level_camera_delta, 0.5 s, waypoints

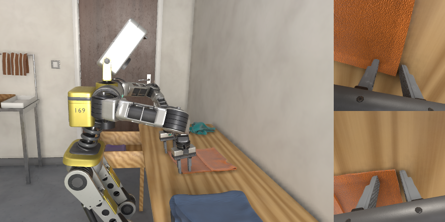R 116 578 1136, 12 99 4, -94 12 -31, 40. L 48 578 1371, 12 99 3, -97 12 -20, 40. Base. Camera 1363, 1 24 97, 100 -5 0

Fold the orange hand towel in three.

R500502500500500500476 L500502500500500499474 B500500500
